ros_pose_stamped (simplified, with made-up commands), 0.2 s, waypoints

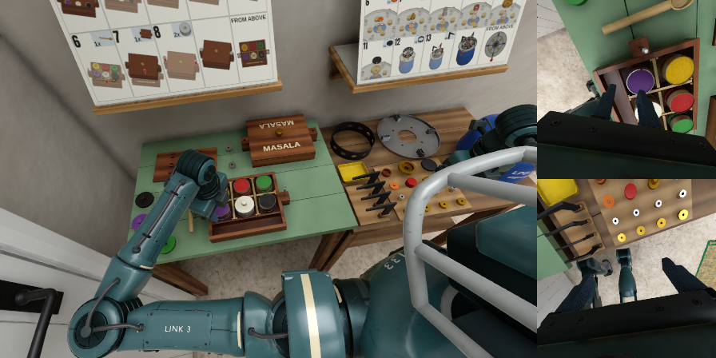R 320 -201 153, 0 0 -100, 0 -100 0, 110. L 326 404 89, 1 0 -100, 92 -40 0, 34. Base. Camera 33 263 686, 54 -1 -84, -6 -100 -3
right_pose: {position: {x: 0.3202, y: -0.2010, z: 0.1535}, orientation: {x: -1.000, y: 0.000, z: 0.000, w: 0.000}}
right_gripper: {position: 0.1100}
left_pose: {position: {x: 0.3261, y: 0.4042, z: 0.0894}, orientation: {x: 0.838, y: 0.546, z: 0.004, w: 0.000}}
left_gripper: {position: 0.0344}
base: {forward: 0.0000, left: 0.0000, turn_left: 0.000}

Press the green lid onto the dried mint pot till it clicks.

right_pose: {position: {x: 0.3204, y: -0.2011, z: 0.1528}, orientation: {x: -1.000, y: 0.000, z: 0.000, w: 0.000}}
left_pose: {position: {x: 0.2904, y: 0.4891, z: 0.0763}, orientation: {x: 0.837, y: 0.547, z: -0.001, w: -0.001}}
base: {forward: -0.0004, left: -0.0001, turn_left: 0.000}
